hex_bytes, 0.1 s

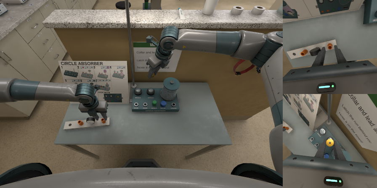R 64 508 494, -18 96 20, 75 0 67, 31. L -239 673 292, 0 100 0, 100 0 0, 39. Base. Head 0 55. Camera 749, 0 82 57, 100 0 0

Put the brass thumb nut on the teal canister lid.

7278D87F37E47F7813CDE800800800800800800B1D800800800800800
